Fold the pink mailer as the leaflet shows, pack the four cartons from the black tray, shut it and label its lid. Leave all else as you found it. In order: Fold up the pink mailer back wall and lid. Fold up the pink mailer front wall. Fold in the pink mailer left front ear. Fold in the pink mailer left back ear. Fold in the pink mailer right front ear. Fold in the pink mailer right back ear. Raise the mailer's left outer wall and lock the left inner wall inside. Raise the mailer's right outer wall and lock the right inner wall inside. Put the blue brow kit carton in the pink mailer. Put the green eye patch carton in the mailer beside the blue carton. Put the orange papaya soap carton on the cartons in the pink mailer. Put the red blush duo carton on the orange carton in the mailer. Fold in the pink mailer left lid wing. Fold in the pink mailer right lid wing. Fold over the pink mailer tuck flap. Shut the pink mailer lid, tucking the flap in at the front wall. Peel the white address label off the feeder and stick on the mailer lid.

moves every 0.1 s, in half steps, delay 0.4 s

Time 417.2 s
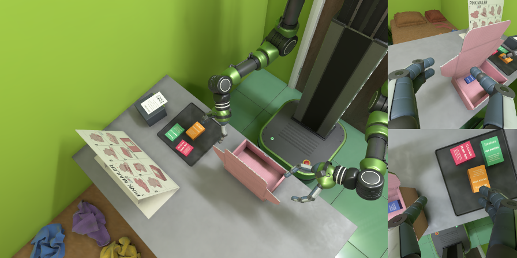C564 R482796391464592483452497588099t500442646i512558647m488557646e561749469 L555763317414547481479500598068t500544645i512458647m488458647e646748387

R430508518500550497500
R430506518502550496500
R430506516502550496500
R429506517502550496500
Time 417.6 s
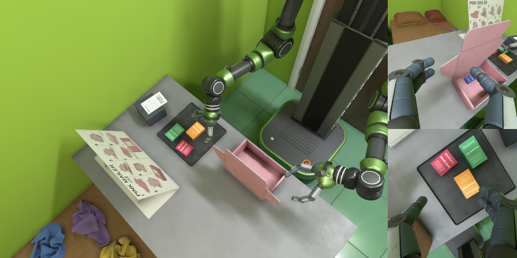C564 R470797393464593494479498598099t500442646i512558647m488557646e555748466 L555763317414547481479500598068t500544645i512458647m488458647e646748387

R429506517500550494500
R429506517499550496500
R429506517499550496500
R430506518500550497500
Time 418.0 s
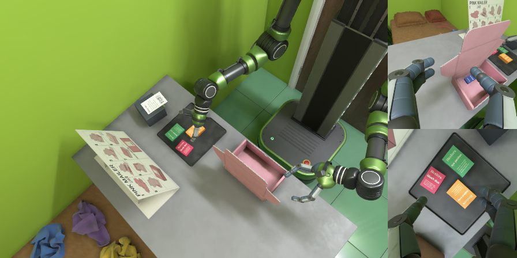C564 R459799396466594504507498600099t500442646i512558647m488557646e548745461 L555763317414547481479500598068t500544645i512458647m488458647e646748387

R430506518502550496500
R430506518502550496500
R441504513500540497500
R463500510
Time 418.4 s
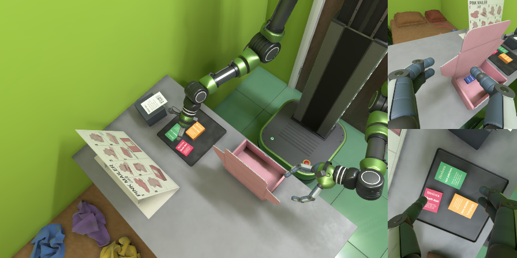C564 R447800399472595513534497594099t500442646i512558647m488557646e540741456 L555763317414547481479500598068t500544645i512458647m488458647e646748387

R484498504500512500500
hold
hold
hold
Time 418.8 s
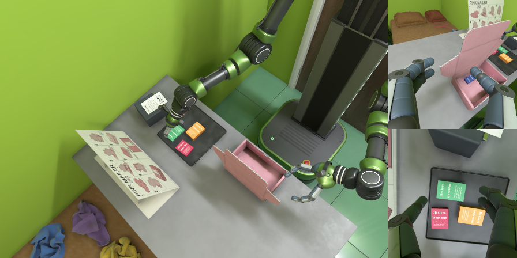C564 R436801402479596520557496582099t500442646i512558647m488557646e530736451 L555763317414547481479500598068t500544645i512458647m488458647e646748387

R503532503i500499500m500499500
R503566503
R504590504
R504592504
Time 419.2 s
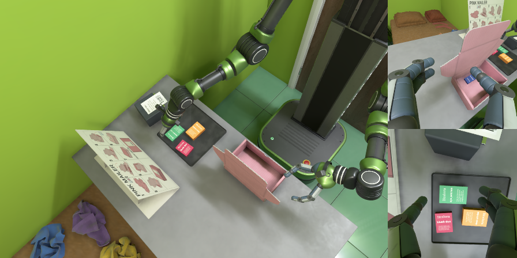C564 R435801402479596521560496580099t500442646i512558647m488557646e530735451 L555763317414547481479500598068t500544645i512458647m488458647e646748387

R506574503
R506556503
R503530500
hold
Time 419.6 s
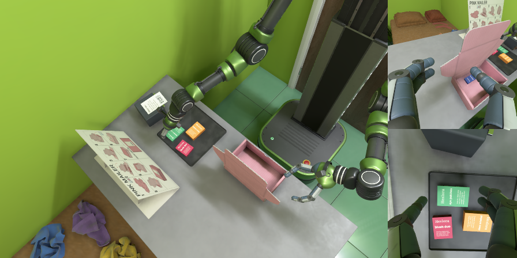C564 R435811402479596521560495580098t500442646i512557647m488557646e527733449 L555763317414547481479500598068t500544645i512458647m488458647e646748387

hold
Rt500503500i500496500m500495500
Rt500511500i500488500m500487500
Rt500511500i500488500m500487500
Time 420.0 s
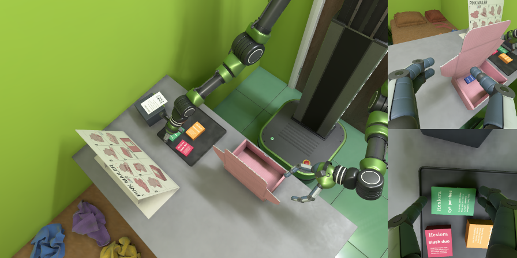C564 R435820402479596521560496580098t500442646i512557647m488557646e525731448 L555763317414547481479500598068t500544645i512458647m488458647e646748387

Rt500512500i500490500m500494500
Rt500501500i500499500m500499500
Rt500503500i500497500m500497500
Rt500507500i500494500m500495500
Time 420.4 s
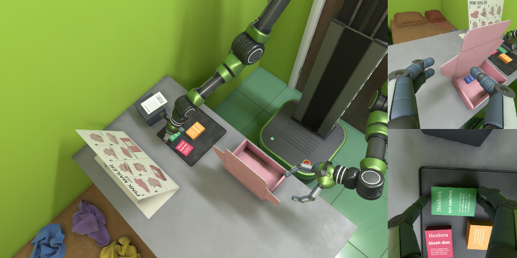C564 R435820402478596520560496580088t500446646i512551647m488550646e524731448 L555763317414547481479500598068t500544645i512458647m488458647e646748387

R504502504
R504494504t500508500i500493500m500494500
R503456503t500508500i500492500m500493500
R504412502
R513376499500492500500
R530370497500482500500i500499500m500492500
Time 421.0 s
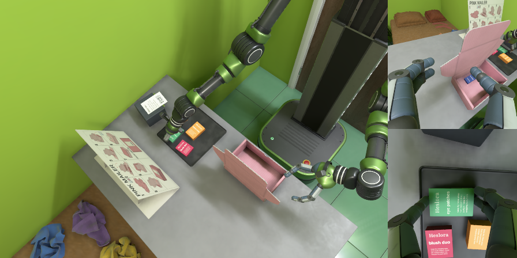C564 R435820402479596520560496580081t500449645i512548646m488547646e525731448 L555763317414547481479500598068t500544645i512458647m488458647e646748387

R548392493500470500500
R560422488500460500500
R568454486501452499500
R570474484501450499500
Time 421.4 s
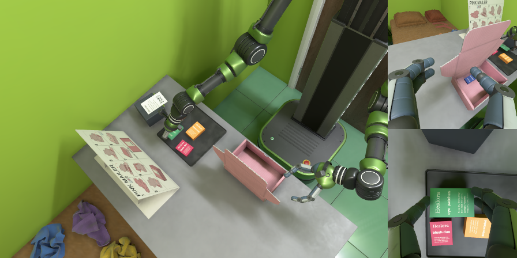C564 R436807402479596520558496581077t500450645i512542646m488547646e531736452 L555763317414547481479500598068t500544645i512458647m488458647e646748387

R573486484501450499500
R573492484500450500500
R573496484499450499500
R573498484499450499500
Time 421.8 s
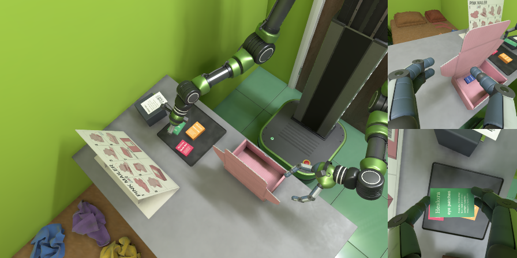C564 R445795400475596515539496592077t500451645i512543646m488547646e539741456 L555763317414547481479500598068t500544645i512458647m488458647e646748387

R573498484499450499500
R573498484500450500500
R571498486500450500500
R571498486500450500500
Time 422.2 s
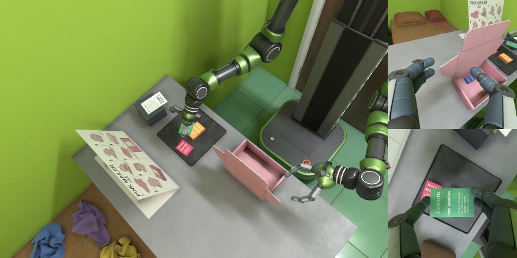C564 R457794397472596508512495599077t500451645i512543646m488547646e547744460 L555763317414547481479500598068t500544645i512458647m488458647e646748387

R571498486499448499500
R571498486499448499500
R571498486499450499500
R571498486501450499500
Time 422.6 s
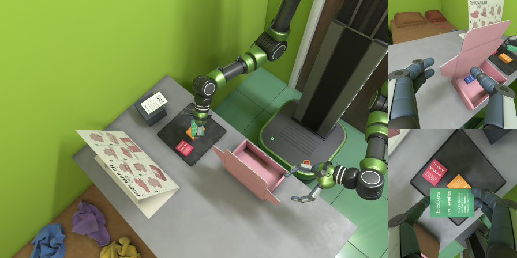C564 R468794394470595500484495599077t500451645i512543646m488547646e552747463 L555763317414547481479500598068t500544645i512458647m488458647e646748387

R571498483500450500500
R576498479501450499500
R582498473500450500500
R589500464499450499500
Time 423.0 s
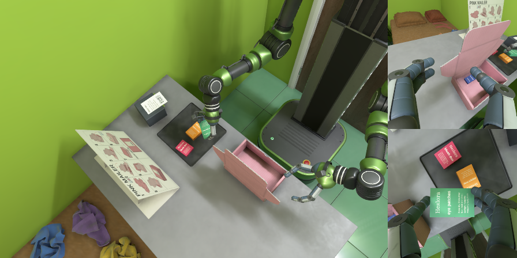C564 R479794391472596491456496590077t500451645i512543646m488547646e556748465 L555763317414547481479500598068t500544645i512458647m488458647e646748387

R601504450499456499500
R607506433500462497500
R609508418500474500500
R608508408500484500500
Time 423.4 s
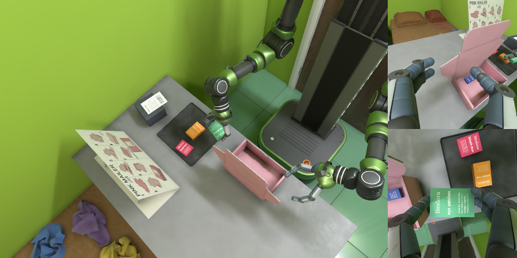C564 R492794387475596484433495574077t500451645i512543646m488547646e559748466 L555763317414547481479500598068t500544645i512458647m488458647e646748387

R606510402
R604510401
R603510399
R597510405
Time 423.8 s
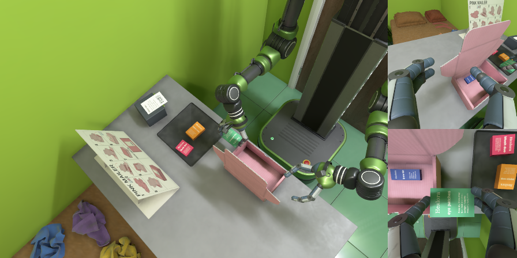C564 R509795376479596480420495559077t500451645i512543646m488547646e561748464 L555763317414547481479500598068t500544645i512458647m488458647e646748387

R573508432
hold
R516500488
hold
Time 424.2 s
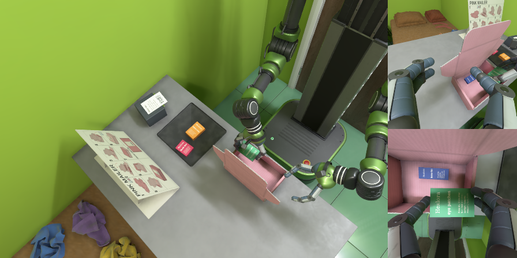C564 R525797360479596479419495558077t500451645i512543646m488547646e562747457 L555763317414547481478500598068t500544645i512458647m488458647e646748387

hold
hold
hold
hold
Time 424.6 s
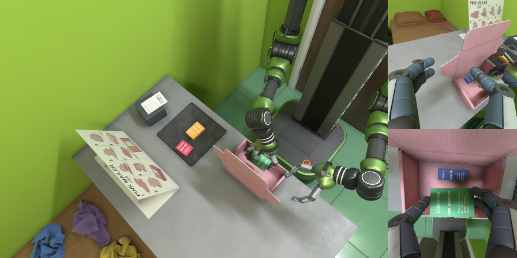C564 R532798353479596479419495558077t500451645i512543646m488547646e563746455 L556763317414547481479500598068t500544645i512458647m488458647e646748387

R500498503
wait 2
R500528503
R503556503
R504580502
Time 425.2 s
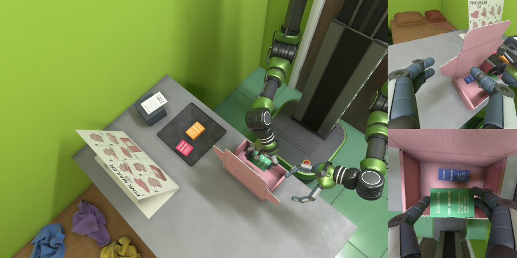C564 R532798353480596479419496558077t500451645i512543646m488547646e563746455 L555763317414547481479500598068t500544645i512458647m488458647e646748387

R504586502
R504582502500502500500
R503574503
R503558503
R503544503t500505501m500493500
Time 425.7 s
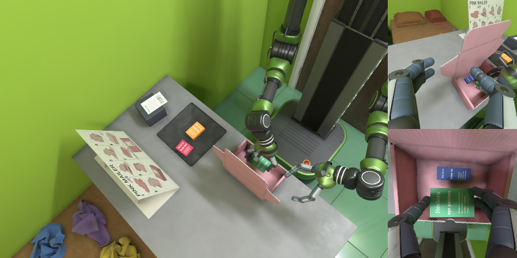C564 R533806353480596479419496558077t500451645i512543646m488547646e563746454 L555763317414547481479500598068t500544645i512458647m488458647e646748387

R500526503t500502500m500498500
R500512503t500499500i500501500m500501500
Rt500498500i500502501m500502500
Rt500497500i500504501m500503500
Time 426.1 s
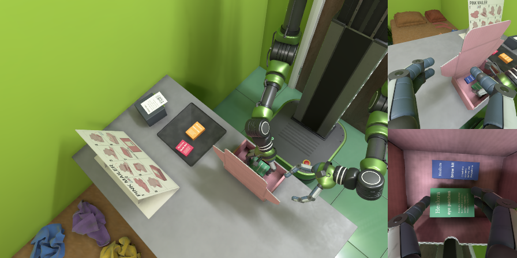C564 R533818353480596480419495559077t500451645i512543646m488547646e562746453 L555763317414547481479500598068t500544645i512458647m488458647e646748387

hold
hold
Rt500500499i500503501
Rt500498500i500508501m500503500
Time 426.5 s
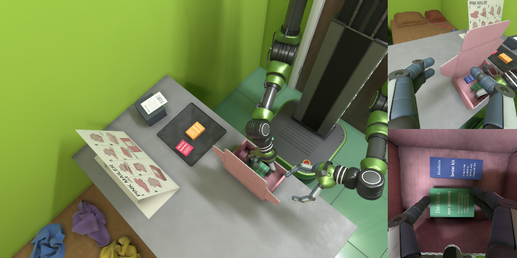C564 R533820353479595479419495559080t500449645i512543646m488549646e562746453 L556762317414547481479500598068t500544645i512458647m488458647e646748387

R501502504i500511501m500502500
R500498503t500499501i500511501
R500494503t500497500i500511500m500503500
R500482503t500498500i500504500
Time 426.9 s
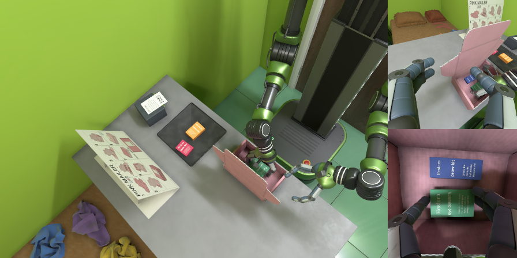C564 R533820353478595479419494559084t500447645i512545646m488551646e562746453 L556763317414547481479500598068t500544645i512458647m488458647e646748387

R504444507t500498500i500499500
R504406513t500505500i500496500m500495500
R489386529t500513500i500488500m500487500
R466390548i500488500m500488500
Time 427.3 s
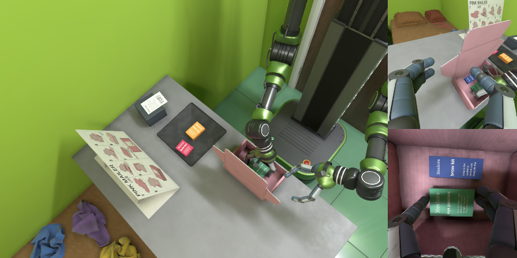C564 R533820353480596479419495559094t500445645i512558647m488554646e562746453 L555763317414547481479500598068t500544645i512458647m488458647e646748387

R438418571t500506500i500488500m500495500
R417446587t500503500i500495500m500497500
R404466597i500499500
R398476599t500506500i500498500m500496500
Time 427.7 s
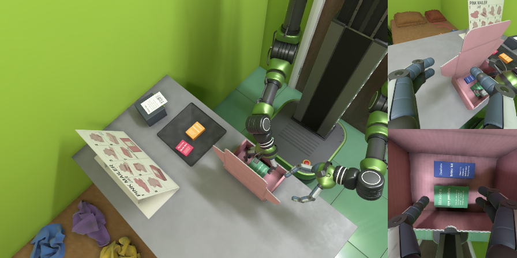C564 R532806355480596479419496559081t500451645i512552647m488548646e563747458 L556763317414547481479500598068t500544645i512458647m488458647e646748387

R396480599t500501500i500499500m500499500
R393486596i500498500
R387492590500500503500
R382500582
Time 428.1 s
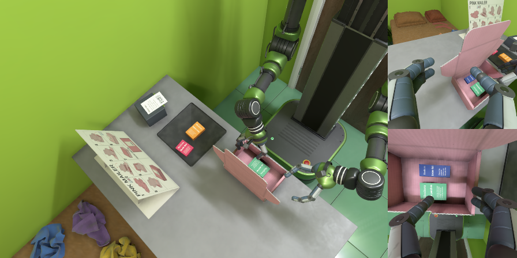C564 R519797368480596479419496559071t500456645i512544647m488543646e563748464 L555763317414547481479500598068t500544645i512458647m488458647e646748387

R378508574500500503500
R374516567498498504500
R372522561
R370524557500500506500
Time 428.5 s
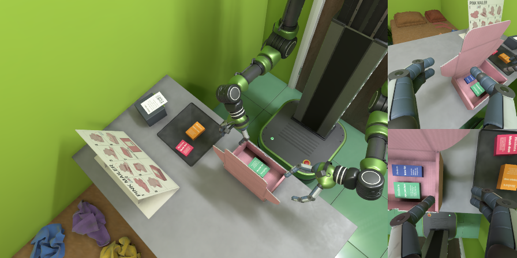C564 R502795384480596479419496559068t500457645i512543647m488542646e559748466 L555763317414547481479500598068t500544645i512458647m488458647e646748387

R369524556498500507500
R378524553
R412518540
R451508524500500503500
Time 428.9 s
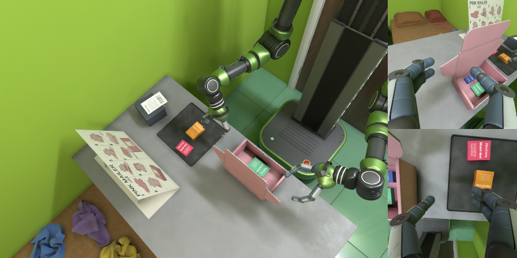C564 R481798394478595477419495558068t500457645i512543647m488542646e550746464 L555763317414547481479500598068t500544645i512458647m488458647e646748387

hold
hold
R503498500
hold
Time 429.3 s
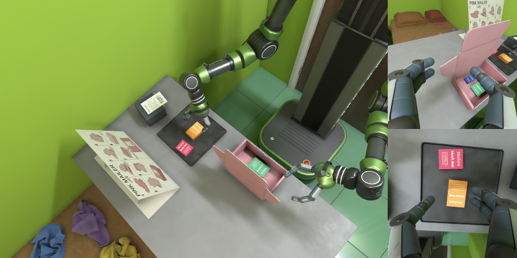C564 R463802402476594476419494558068t500457645i512543647m488542646e539742462 L555763317414547481479500598068t500544645i512458647m488458647e646748387

hold
hold
R503500500
hold
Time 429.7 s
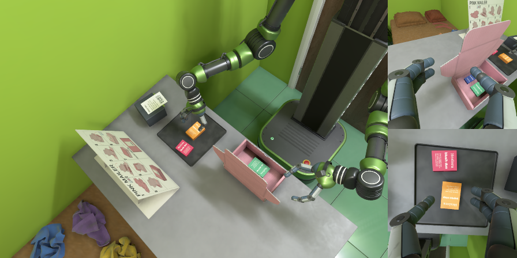C564 R461802402476594477419493558068t500457645i512543647m488542646e539742462 L555763317414547481479500598068t500544645i512458647m488458647e646748387

hold
R503532500
R503564500
R503588500
R500588500
R501572501
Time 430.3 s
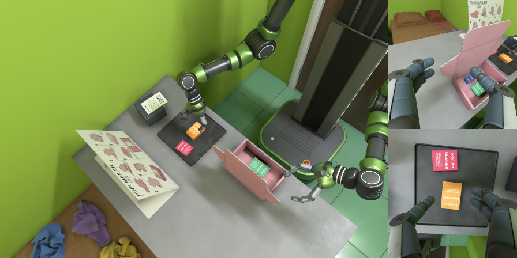C564 R462802402476594477419493558068t500457645i512543647m488542646e539742462 L555763317414547481479500598068t500544645i512458647m488458647e646748387

R501552501
R503530503
hold
hold
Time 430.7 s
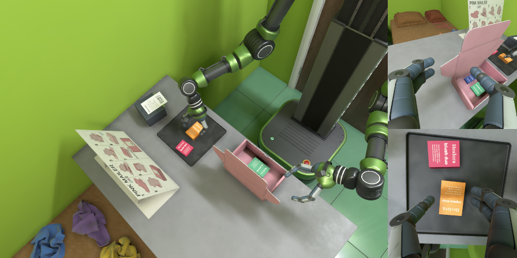C564 R462815402476594477419493558068t500457645i512543647m488542646e536741461 L555763317414547481479500598068t500544645i512458647m488458647e646748387

Rt500504500i500496500m500496500
Rt500512500i500488500m500488500
Ri500488500m500488500
Rt500508500i500493500m500494500
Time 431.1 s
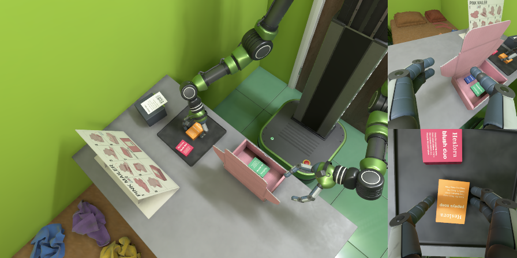C564 R461820402476594476419494558068t500457645i512543647m488542646e535740461 L555762317414547481479500598068t500544645i512458647m488458647e646748387

Rt500503500i500498500
Rt500506499i500496499m500499499
R501496501
R501462501t500508499i500494499m500496499
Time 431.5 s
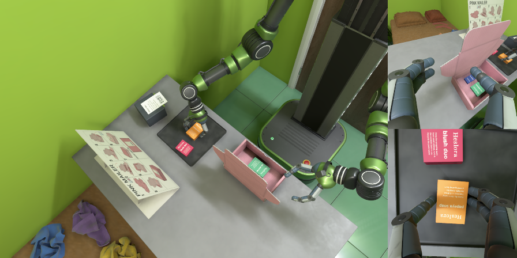C564 R462820401476594476419494558053t500463645i512535647m488533646e535740461 L555763317414547481479500598068t500544645i512458647m488458647e646748387

R501418501m500496500
R509382498i500493499
R524372494
R553388481500498500500
R582414471
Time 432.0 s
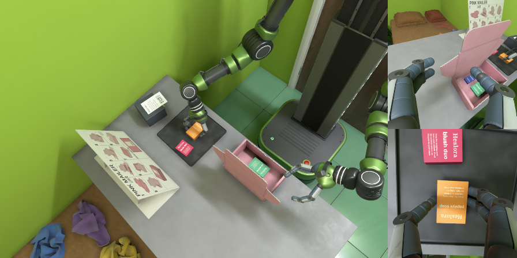C564 R461816402476594477419494558052t500465645i512535647m488532646e537741461 L555763317414547481479500598068t500544645i512458647m488458647e646748387

R605446460500496500500
R619470455
R625486450500496500500
R625494447
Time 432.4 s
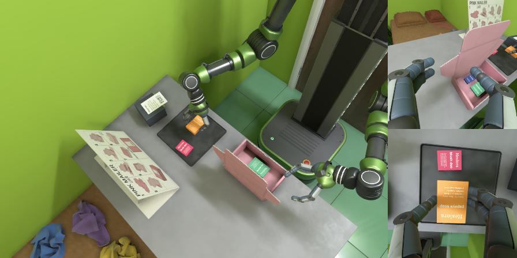C564 R468797399476594477418493557052t500465645i512535647m488532646e544744463 L555763317414547481479500598068t500544645i512458647m488458647e646748387

R621498440500496500500
R616502431
R607504418
R597506408499498499500
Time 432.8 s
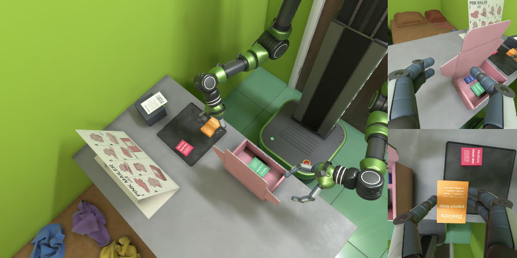C564 R487794391476594477417493556052t500465645i512535647m488532646e555748465 L555763317414547481479500598068t500544645i512458647m488458647e646748387

R587506400
R582508394
R579510391
R578510390
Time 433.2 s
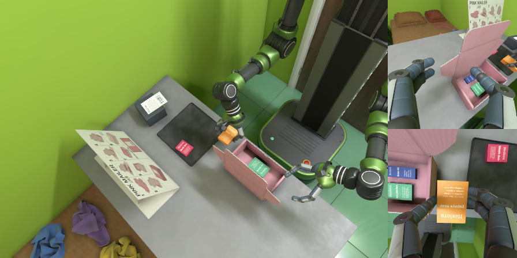C564 R505795379476594477417492555052t500465645i512535647m488532646e561748465 L555763317414547481479500598068t500544645i512458647m488458647e646748387

R578510390
R573508394
R554506426
R531502460
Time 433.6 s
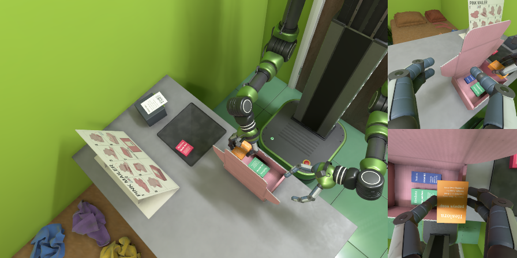C564 R517796361476594477417493555052t500465645i512535647m488532646e560747458 L555763317414547481478500598068t500544645i512458647m488458647e646748387

hold
hold
hold
hold
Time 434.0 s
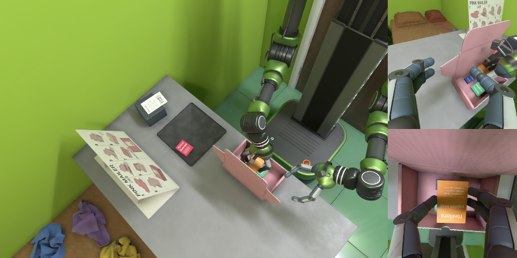C564 R527798347476594476416493555052t500465645i512535647m488532646e560745449 L555763316414547481478500598068t500544645i512458647m488458647e646748387

hold
hold
R500498503
R498496504
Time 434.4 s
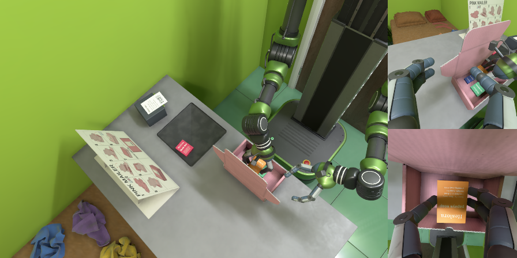C564 R527798347476594476416493554052t500465645i512535647m488532646e560745449 L555763317414547481479500598068t500544645i512458647m488458647e646748387

hold
hold
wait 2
R500532503
R499566501
